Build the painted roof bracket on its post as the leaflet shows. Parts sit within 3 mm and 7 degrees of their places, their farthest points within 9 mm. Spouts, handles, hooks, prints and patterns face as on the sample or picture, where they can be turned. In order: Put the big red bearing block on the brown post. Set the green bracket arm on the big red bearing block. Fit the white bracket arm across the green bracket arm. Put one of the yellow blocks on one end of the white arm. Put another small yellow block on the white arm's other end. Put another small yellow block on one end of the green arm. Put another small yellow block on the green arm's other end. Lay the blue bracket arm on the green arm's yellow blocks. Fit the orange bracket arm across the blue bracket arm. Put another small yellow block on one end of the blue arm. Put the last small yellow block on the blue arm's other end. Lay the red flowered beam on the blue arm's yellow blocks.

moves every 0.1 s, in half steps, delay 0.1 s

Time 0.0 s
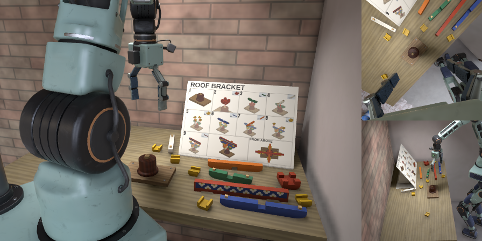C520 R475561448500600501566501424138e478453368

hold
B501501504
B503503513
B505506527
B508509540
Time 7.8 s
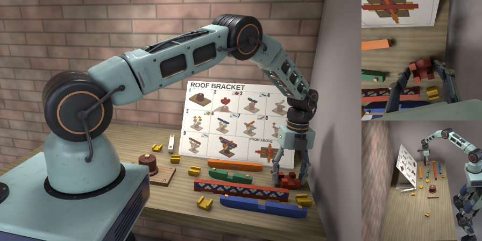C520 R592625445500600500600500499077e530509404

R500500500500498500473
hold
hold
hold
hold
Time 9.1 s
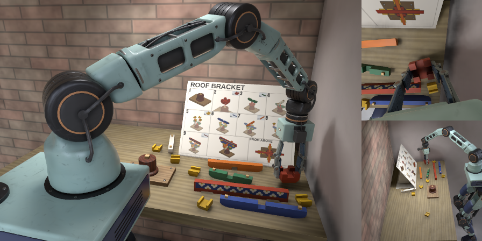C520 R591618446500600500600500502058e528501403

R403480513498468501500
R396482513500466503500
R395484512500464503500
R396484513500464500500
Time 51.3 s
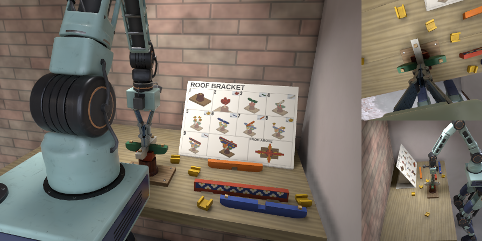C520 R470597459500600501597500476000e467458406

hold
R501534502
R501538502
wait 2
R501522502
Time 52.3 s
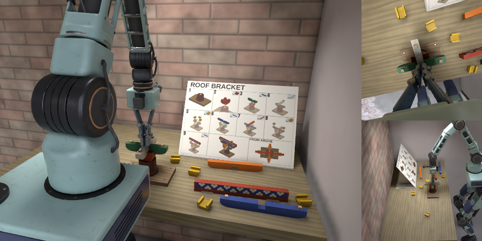C520 R470597460500600501597500476011e467458405

R500476503
R501464509
R504458522499500498525
R505474545
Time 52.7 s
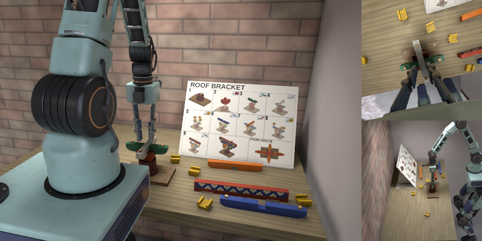C520 R470591461500600501597500476030e466455402

R506496570498502501500
R507512586
R508518597
R508520600
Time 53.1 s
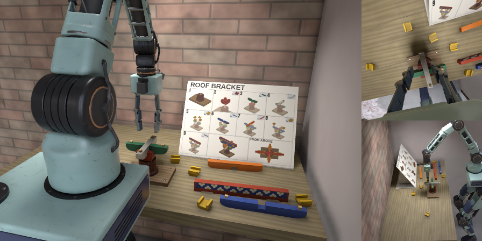C520 R471588472500600499597500475054e468460409

R508524600
R510532596503502500500
R508544590
R507562574
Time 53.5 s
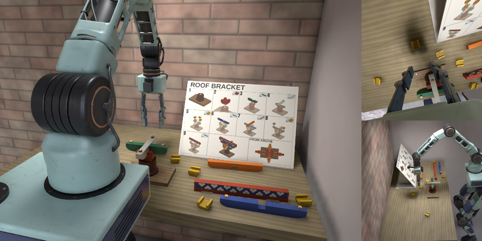C520 R473594496500600499597500475055e470473425

R505578558
R503578535
R502570516
R502550506
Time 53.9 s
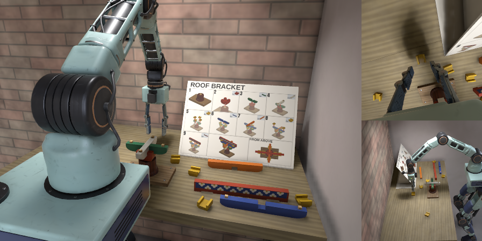C520 R474609509500600499597500475055e471489437

R501530502
R500514500
hold
hold
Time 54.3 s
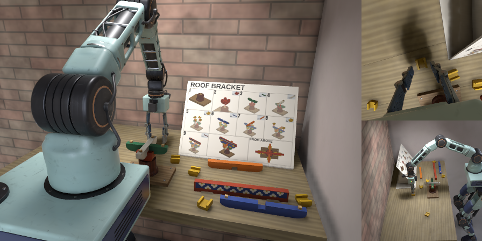C520 R475616510500600500597500475055e471494440

hold
R500508503
R501518504
R501532504
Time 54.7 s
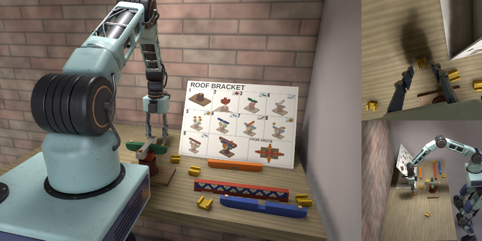C520 R474618510500600500597500475055e471494440

R500540503
R498536501
R501524502
R500512500
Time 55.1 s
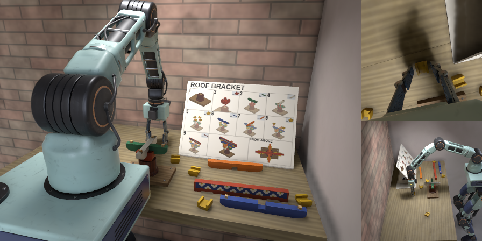C520 R474625511500600500597500475055e471499443

hold
hold
R500498500500500500473
hold
hold
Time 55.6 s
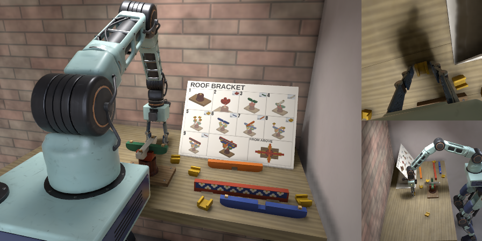C520 R474626511500600500597500475055e471500443

hold
hold
hold
R500500500500500500492
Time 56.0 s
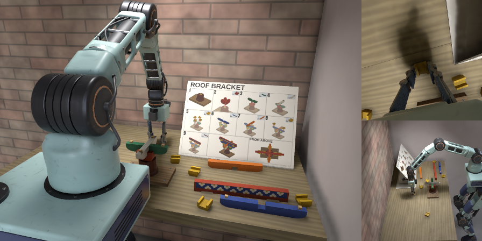C520 R474626511500600500597500475036e471500443

R500490500
R500476500
R500454500
R500436497
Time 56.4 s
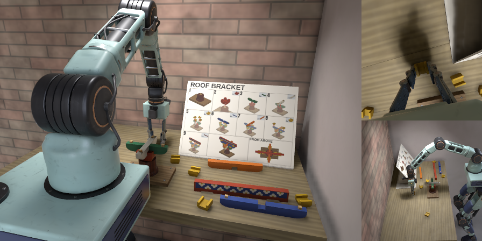C520 R474622511500600500597500475036e471498442

R500416490
R499406478
R500408458499498498500
R500420441
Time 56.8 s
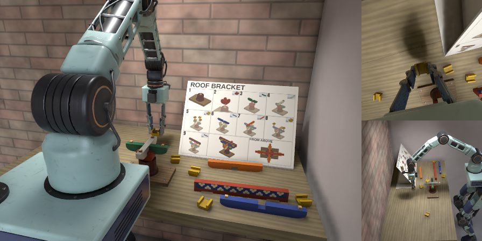C520 R474603507500600501597500475036e470486436

R498434422e504426433
R497450411
R499462410
R500470414
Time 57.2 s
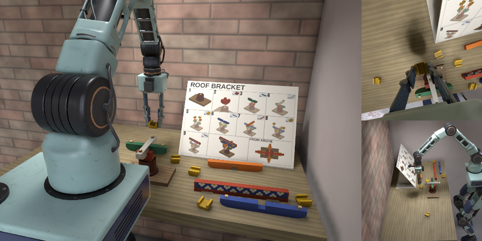C520 R474591492501600501597500475036e470469421

R500486431
R499500451498498501500
R499512474
R499518491
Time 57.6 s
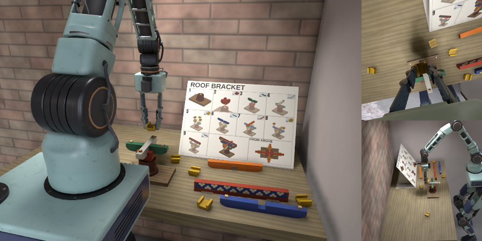C520 R474588476500600501597500476036e469461410

R500514500
hold
hold
R500500500
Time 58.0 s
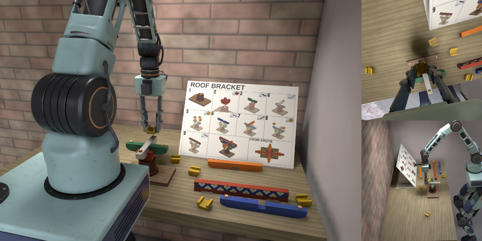C520 R474590476500600500597500476036e469461411

hold
R502506499498500501500
R502510499500502503500
R503514500
R500512500
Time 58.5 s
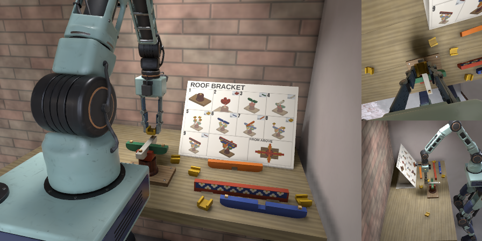C520 R474591476500600500597500476036e470462411

R500512500
R500508500
R500504500
hold
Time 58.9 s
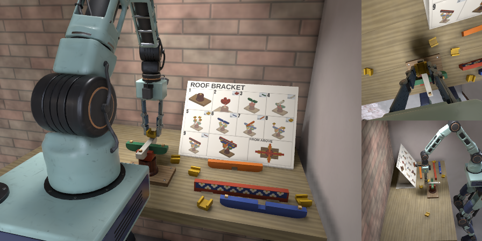C520 R474593476499600500597501475036e470463412

hold
R500500500500500500515
hold
hold
hold
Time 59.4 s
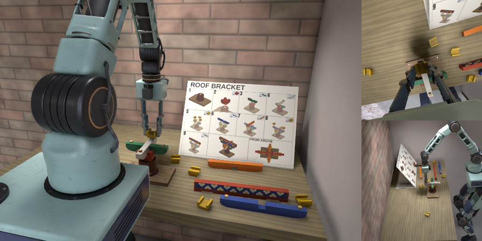C520 R474594476499600500597501475041e470463413

R500498500
R500490500
R499476498
R501458494500502500500
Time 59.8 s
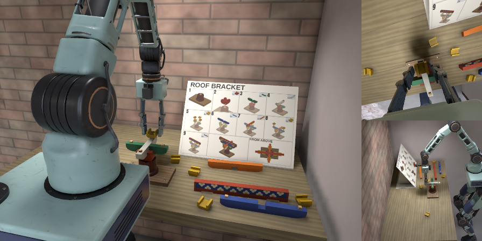C520 R474593476499600500597501475051e470462412

R502446486500502500504
R504456465500504500500
R506478444499506498500
R513508426499508498500
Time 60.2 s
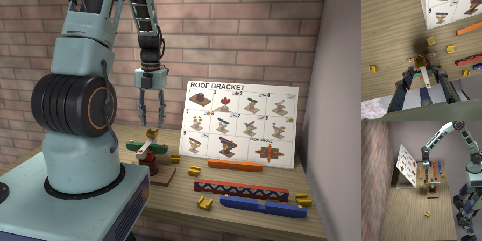C520 R475583472499600501596501473055e468457404

R519530413498510501500
R529538410498510501500
R540540415500510500500
R549542418499510498500
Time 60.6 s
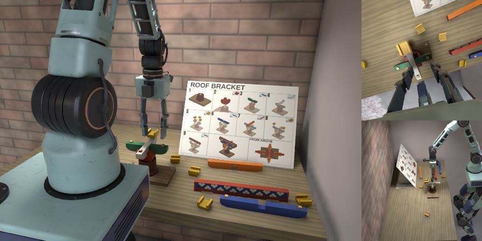C520 R479588454499600500594501467055e468453395

R557542425499510498500
R563542430498510501500
R569542435498510501500
R574542439499510498500
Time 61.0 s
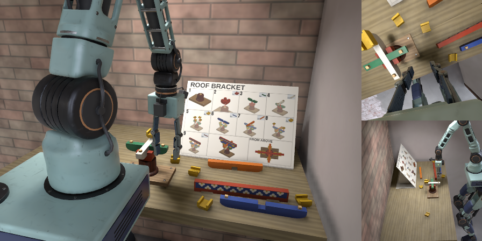C520 R491597437499600500591501459055e473453393

R574540442499510498500
R577540442499508498500
R575540446500508497500
R562540456500506497500
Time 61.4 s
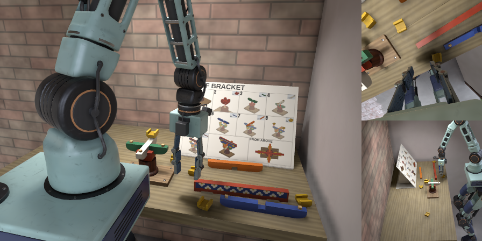C520 R508606424499600500588501453055e485457394

R545538467
R524532482
R510524493
R502512499
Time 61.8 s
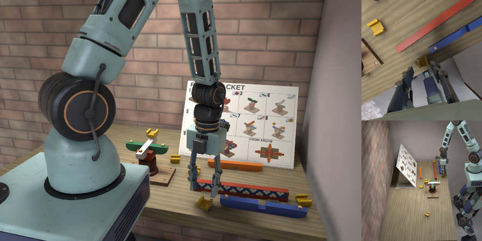C520 R518614416500600500587500451055e496463394

hold
hold
R501510502
R502520503
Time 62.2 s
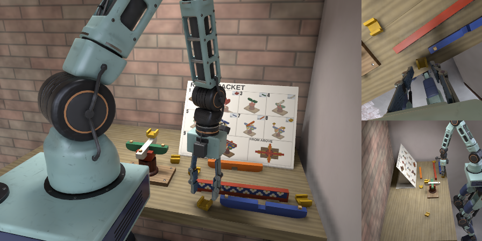C520 R519616416500600500587500451055e497464396

R505532504
R505540504
R501536502
R500524500
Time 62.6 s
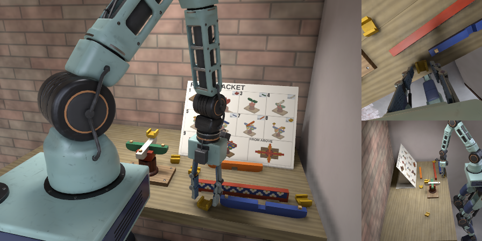C520 R520623417500600500587500451055e501469400

R500510500
hold
R500500500
R500500500501500502473
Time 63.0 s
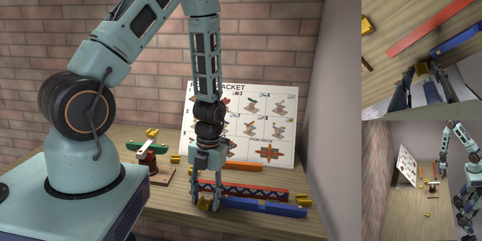C520 R520626417501600500587499451055e503471402

hold
hold
hold
hold
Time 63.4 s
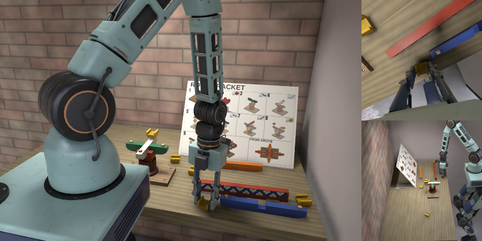C520 R520626417500600500587500451036e504471401

hold
R500496500
R500486500
R498468501
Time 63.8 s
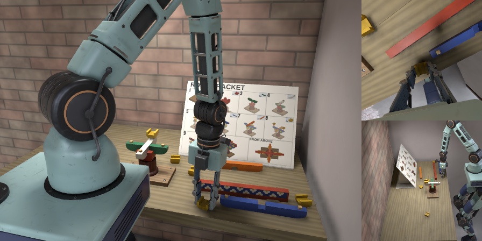C520 R520626417500600500587500451036e504471401

R497450502500498500500
R483436507500494500500
R464428518498490501500
R446434531497488500500
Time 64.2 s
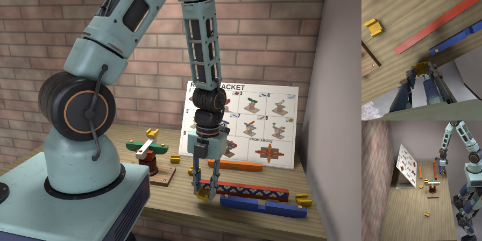C520 R519617417500600501588500452036e497463395

R430448540497488500500
R421460544500488500500
R421462547501488502500
R419462546501488502500
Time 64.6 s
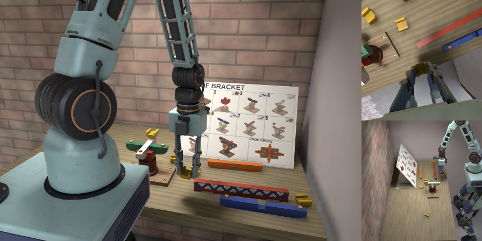C520 R504603426501600500592499461036e481455393

R422462546500490503500
R422462546498490501500
R421462547500488500500
R424464545501488502500
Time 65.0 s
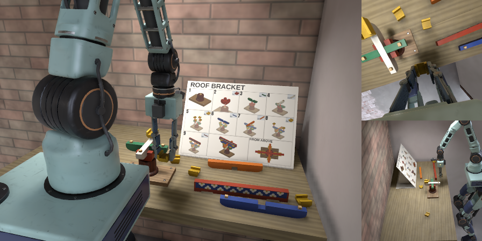C520 R486595436500600499595499468036e470452391

R429468541501490502500
R441478535
R455492527501498502500
R472506515
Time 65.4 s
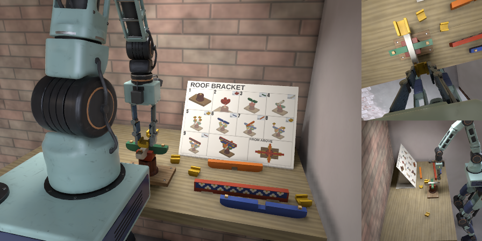C520 R471588445501600500597499475036e463450389

R489514508
R497514502
hold
hold
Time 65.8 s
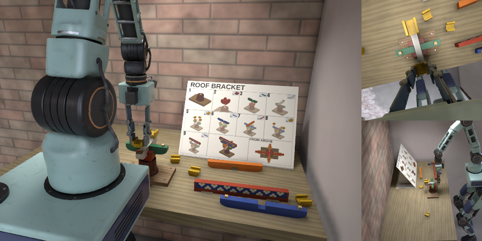C520 R467590447500600500597500475036e463451392

R500500500
hold
R501504502
R504508502498500501500
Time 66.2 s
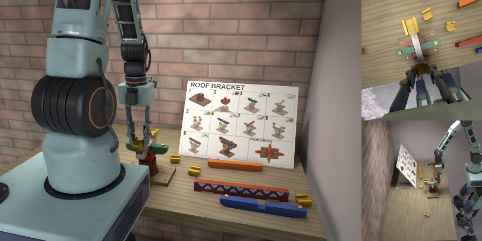C520 R467590447500600500597500475036e463451392

R504512502
R501512502
R500512500
R499510498
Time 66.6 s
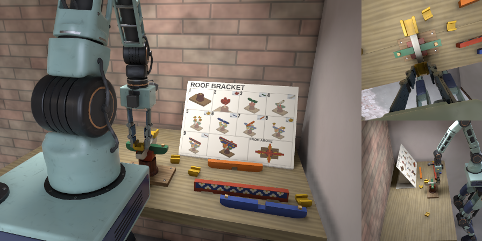C520 R467593448499600500597501475036e464452395

R500506500
hold
hold
R500500500500500500515
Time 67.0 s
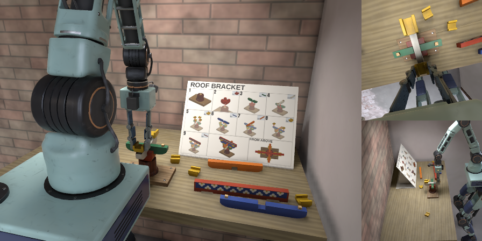C520 R467594448499600500597501475036e465453396

hold
hold
hold
R500498500
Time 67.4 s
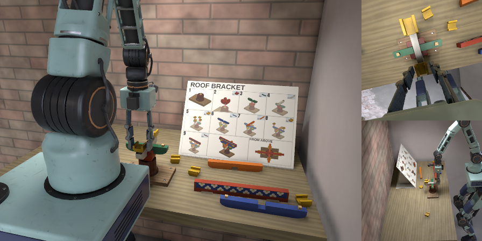C520 R467594448499600500597501475051e465453396

R500490500
R500478500
R500460500
R501444502
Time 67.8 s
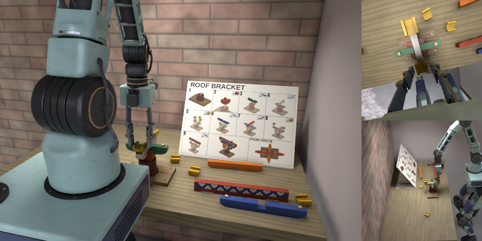C520 R467590448499600500597501475051e464452394

R509446513500502500500
R518462524500508500504
R525482531500520500500
R525498531500530500500
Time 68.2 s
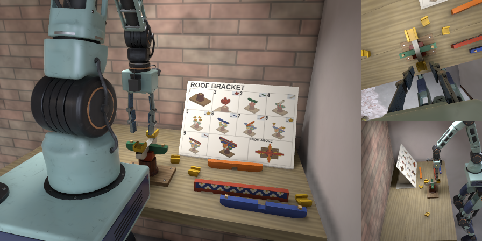C520 R470580451499600500596501471053e462450388

R522506531500534500500
R521508529499536498500
R521508529499536498500
R520508528500536500500
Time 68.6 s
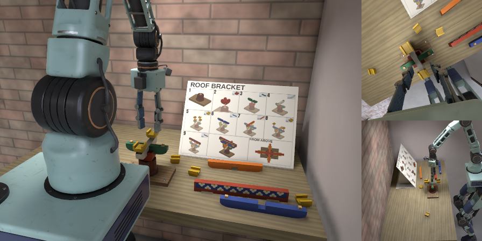C520 R475581458499600499585500447055e464452393

R520506528502536499500
R520506528502536499500
R520508528500536500500
R520506528500534500500
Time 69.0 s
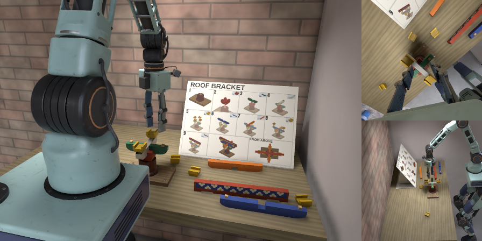C520 R479583464499600500567500426055e466454399

R520506528502534499500e511512522
R520506528502536499500
R523508528500536500500
R521506529499536498500
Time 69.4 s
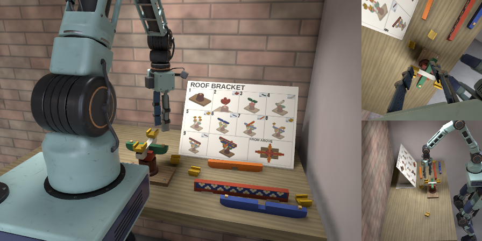C520 R484584470499600500544500410055e468457404

R520506528499536498500
R520508528502534499500
R520508528502534499500
R520508528500536500500
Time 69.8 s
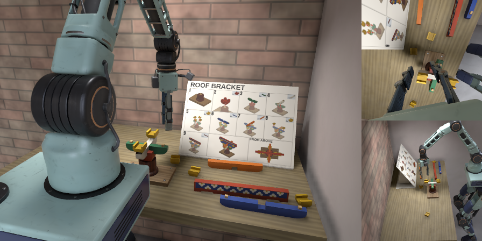C520 R488585476500600500522500402055e468461410

R521508529500534500500
R523516532502532499500
R520536528502520499500
R515560521500508500500
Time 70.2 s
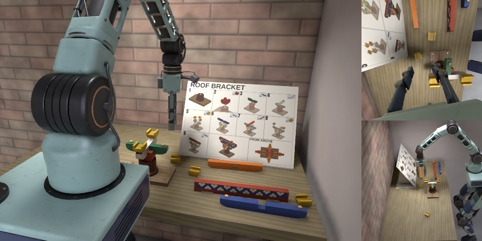C520 R493589483500600500494500400055e469465416

R509582513
R502592503
R499586498
R499570498
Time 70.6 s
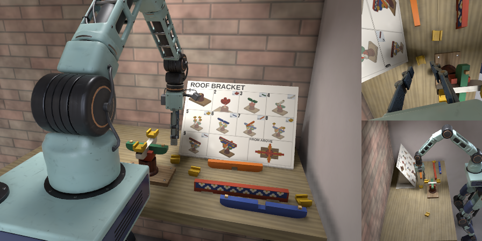C520 R495607485500600499492499400055e472474426

R500548500
R500528500
R500512500
hold
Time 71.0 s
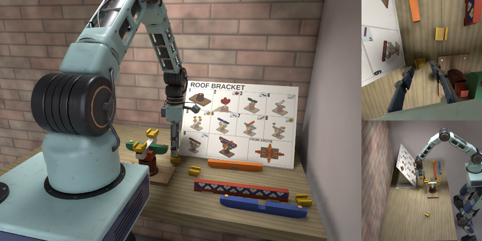C520 R495616485500600499493499400055e473481431

R500500500
hold
R500502500
R500508500
R501518502
R503530500
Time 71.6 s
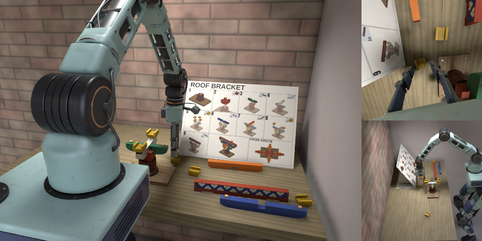C520 R495617485500600500493500400055e474481431

R503540500
R501534502
R501524502
R500512500
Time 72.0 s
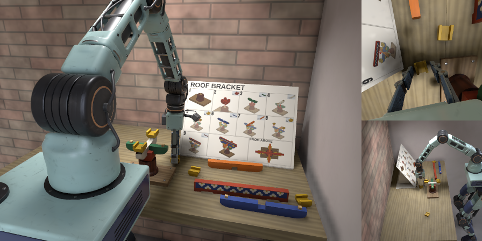C520 R495624485500600499493499400055e475486435

hold
hold
R500498500500500500473
hold
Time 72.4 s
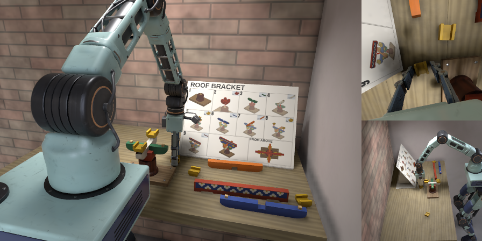C520 R495626485500600500493500400055e475487435

hold
hold
hold
hold
